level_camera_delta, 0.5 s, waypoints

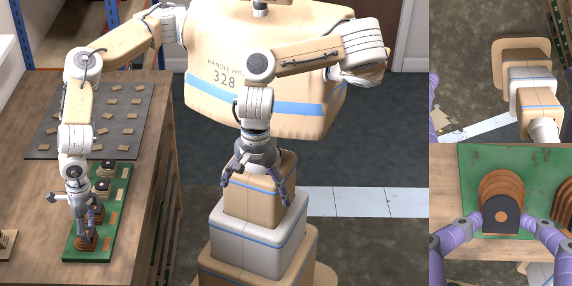R -372 1155 1124, 0 100 0, 5 0 100, 34, tips 0 -25 146, 0 25 147. L 59 899 985, 0 100 0, -89 0 46, 126, tips 0 75 146, 0 -74 147. Base. Camera 2022, -2 61 79, 100 3 0

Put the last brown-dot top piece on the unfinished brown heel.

R500505500500500500505t500497500i500504500 L500500500 B500500500
